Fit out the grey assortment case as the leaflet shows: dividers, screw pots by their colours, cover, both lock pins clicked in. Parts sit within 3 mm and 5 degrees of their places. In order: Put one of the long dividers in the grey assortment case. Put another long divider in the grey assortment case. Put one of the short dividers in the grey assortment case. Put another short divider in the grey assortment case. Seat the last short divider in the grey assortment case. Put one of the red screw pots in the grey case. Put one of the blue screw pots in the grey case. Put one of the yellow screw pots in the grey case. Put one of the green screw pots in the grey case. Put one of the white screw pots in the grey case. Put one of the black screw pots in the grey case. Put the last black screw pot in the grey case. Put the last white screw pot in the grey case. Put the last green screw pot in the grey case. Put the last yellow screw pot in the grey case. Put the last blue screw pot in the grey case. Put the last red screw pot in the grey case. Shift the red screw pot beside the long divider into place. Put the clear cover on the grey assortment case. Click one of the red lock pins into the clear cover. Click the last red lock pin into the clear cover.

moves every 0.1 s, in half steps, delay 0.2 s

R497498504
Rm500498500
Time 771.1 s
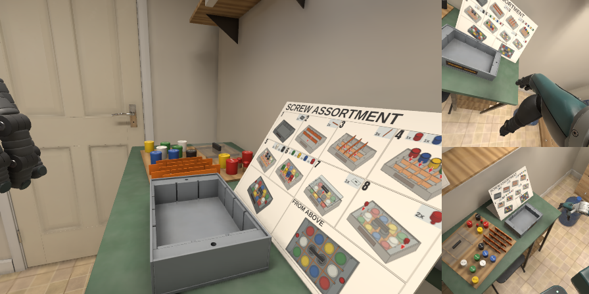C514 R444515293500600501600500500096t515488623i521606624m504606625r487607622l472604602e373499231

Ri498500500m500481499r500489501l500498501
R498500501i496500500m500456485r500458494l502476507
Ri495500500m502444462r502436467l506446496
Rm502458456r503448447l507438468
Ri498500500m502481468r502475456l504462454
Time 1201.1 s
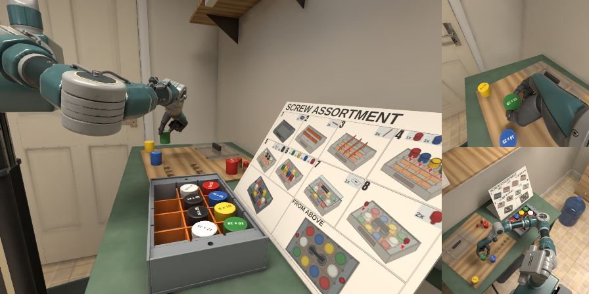C514 R447536457449582527546500589023t515520624i515573625m507544565r490541558l478541552e439504342

R525500395
R525498395r499501499
R525498395501500502500
R525498395
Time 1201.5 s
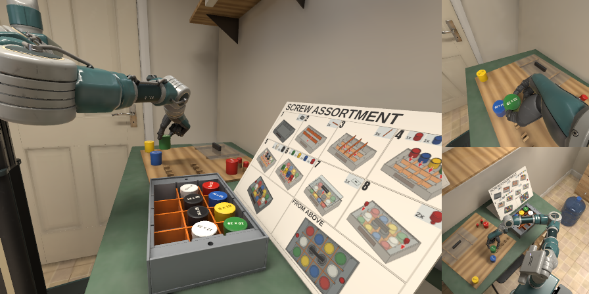C514 R453537435449582527546500589024t515520624i515573625m507545563r490542557l478542551e428497327

R525498395
R525498395500500500500
R525500395
R525498395
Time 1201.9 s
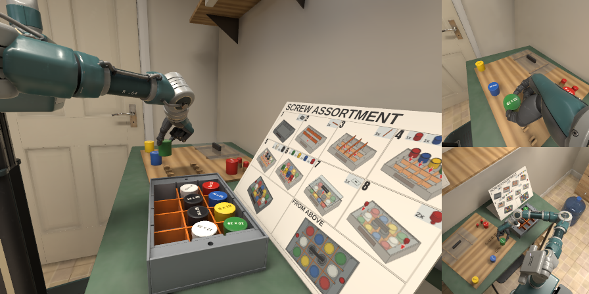C514 R459537413449582527546499589024t515520624i515573625m507545563r490542556l478542551e418487318

R525498395
R525498395500502500500
R524500393
R524500393
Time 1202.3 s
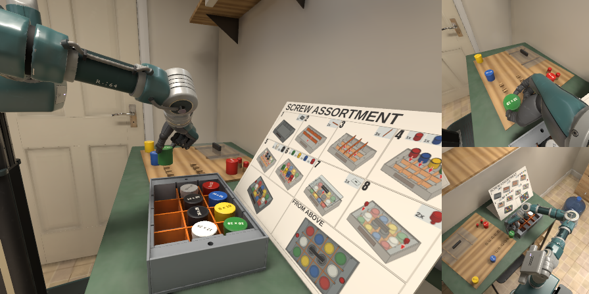C514 R465537390449582528547499588024t515520624i515573625m507545563r490542556l478542551e412480313

R524502398
R519508418498500501500
R511514443
R505510470
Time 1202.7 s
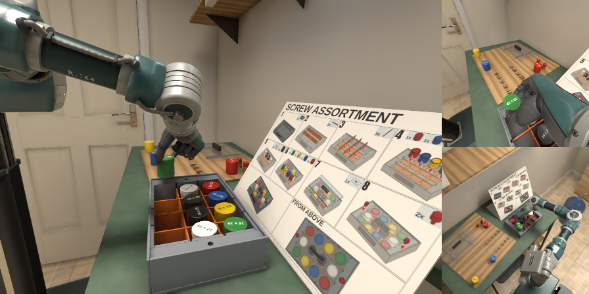C514 R470538370450582528548499588024t515520624i515573625m507545563r490542556l478542551e409477312

hold
hold
hold
hold
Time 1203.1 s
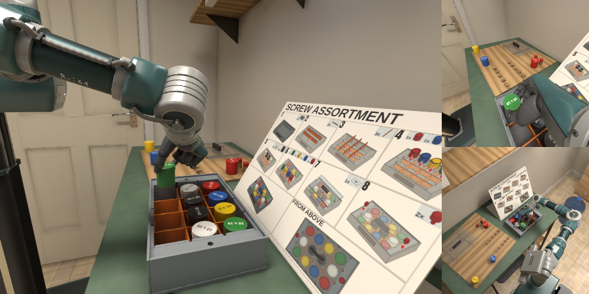C514 R471539366449582528548500588024t515520624i515573625m507545563r490542556l478542551e410478312

R496512502503500501500
R495526503504500503500
R494542501
R496548500
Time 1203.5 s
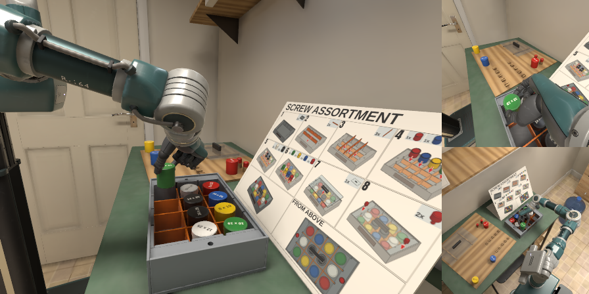C514 R471542366449581529548499588024t515520624i515573625m507545563r490542556l478542551e411479313

R496548500
R496542502
R496532502
R496522502
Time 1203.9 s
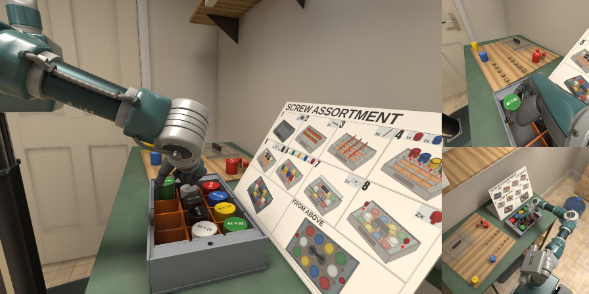C514 R471552366448581529548499588024t515520624i515573625m507545563r490542556l478542551e413482314

hold
R498502501
hold
hold
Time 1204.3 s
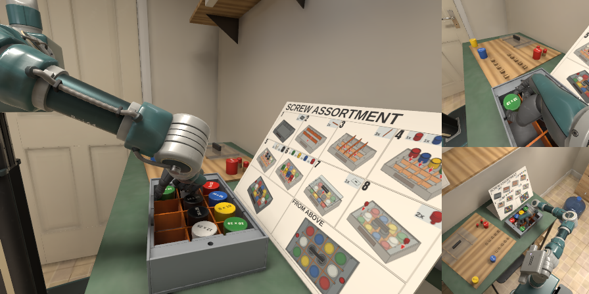C514 R471555366448581529548499588024t515520624i515573625m507545563r490542556l478542551e413484314

Rt502513498i501488498
Rt500504499i500496499
Rt500499500i500501500
Rt500499500
Rt500498500i500502500
Rt500498500i500502500
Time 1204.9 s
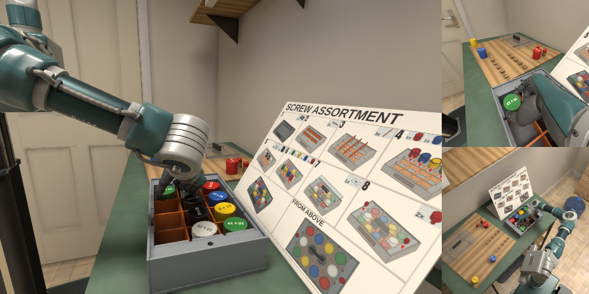C514 R471555366448581529548499588026t515518624i515574626m507545563r490542556l478542551e413484314

Rt500498500i500503500
Rt500498500
R496494502t501497500i501503500
R496472505
R491448513499496498500
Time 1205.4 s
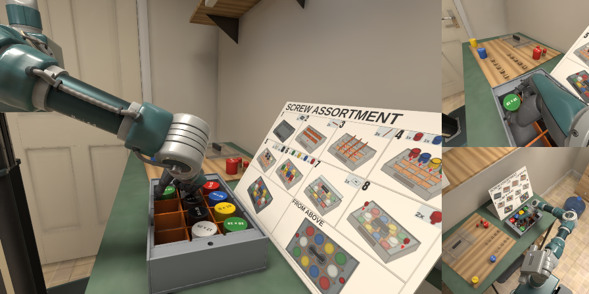C514 R471555366448581529548499588028t515517624i515576625m507545563r490542556l478542551e413484314

R478442545497486495500
R464454579495476489500t500501500m500499504r500499502l500499501
R456474603495470487500i499499500m500500506r500498506l501498505
R454488609497468486500m500500506l500499504
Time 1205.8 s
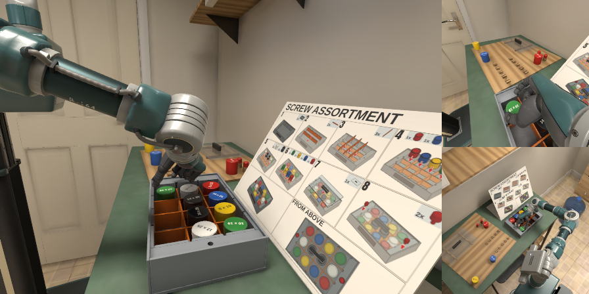C514 R468546372449582524542499591032t516515624i516578625m507545563r490542556l478542551e412480313

R452496609497466486500t499501500m500500506l501498504
R452496609496468484500m500499505r500500502l501498503
R451498610496468484500m500499504r500500502l501499503e541534528
R451498610499468485500r500500502e548536536
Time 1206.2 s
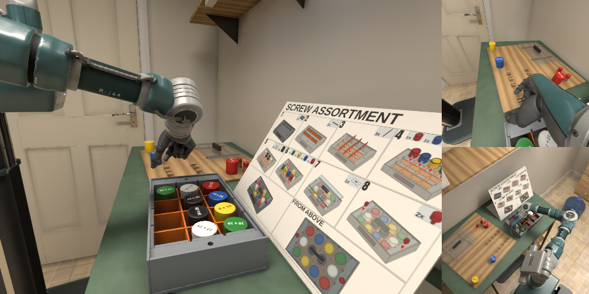C514 R459544393454588510520499598030t515516624i515577625m507544571r490540562l478539556e417487316

R452496609501466484500r500500502e552544545
R452500608501466484500r500500502l500500501
R452498608501468484500l500500501
R452498608503468485500
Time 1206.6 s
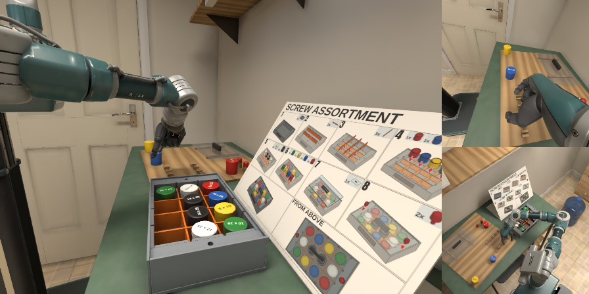C514 R450544415463593499496499600029t515516624i515577625m507543574r490540565l479539559e427496326

R452498608503468485500
R451498606503466485500
R450498609506466486500e553530596
R452498608508468485500
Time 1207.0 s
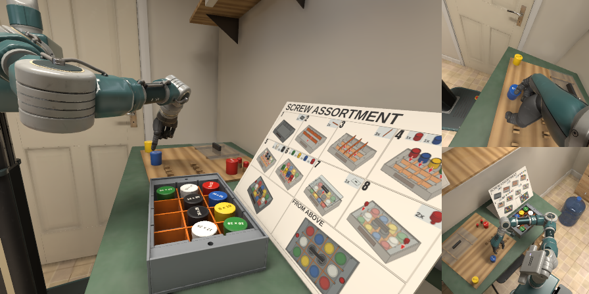C514 R441543437474596493473500596029t515516624i515577625m507543574r490540566l478539559e440506343

R452498605508468485500
R451498606508468485500
R451500606509468487500
R452500605509468487500
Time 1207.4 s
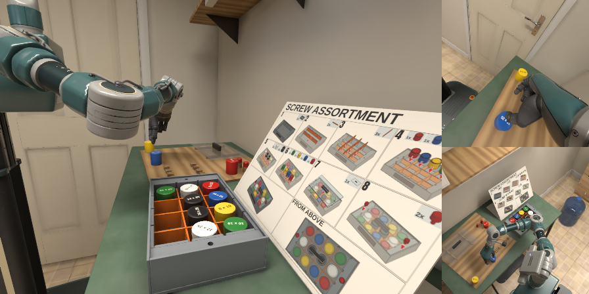C514 R431543459486599493451499587029t515516624i515577625m507543574r490540566l478539559e449511366

R452504605510466488500
R454508600510468488500
R463522577509476491500e496508581
R474530551508484494500
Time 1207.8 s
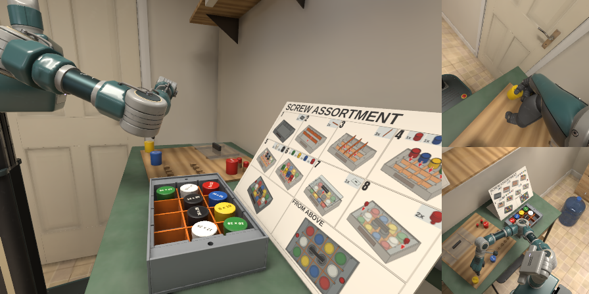C514 R422544481496600496432500573029t515516624i515577625m507543574r490540566l478539559e451513391

R488522524
R495508507
hold
R497500499
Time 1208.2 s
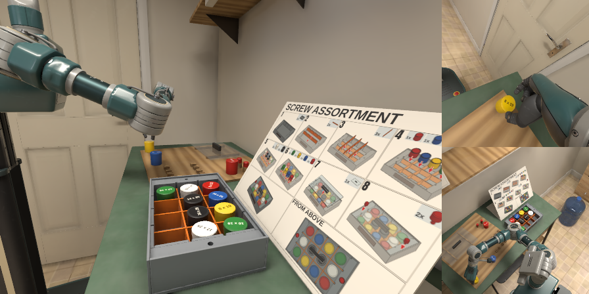C514 R418548491500600500425500566029t515516624i515577625m507543574r490540566l478539559e450515397

hold
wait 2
R498502501
hold
hold
